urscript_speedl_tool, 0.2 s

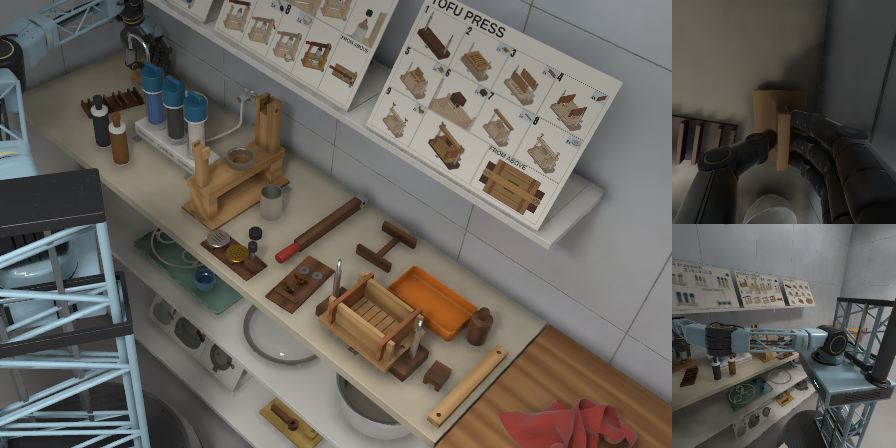R -431 1353 2000, 14 96 22, 67 -26 69, 10, tips 0 -19 175, 30 14 178, 0 14 178, -30 15 177. Camera 1422, 6 70 71, 100 -9 0

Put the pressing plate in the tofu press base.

speedl(in_tool([0.007, -0.003, -0.019, -0.20, -0.01, -0.01]), a=5)
rq_move(255)
set_thumb([0.000, 0.000, 0.000])
set_index([0.000, 0.000, 0.000])
set_middle([0.000, 0.000, 0.000])
set_ring([0.000, 0.000, 0.000])
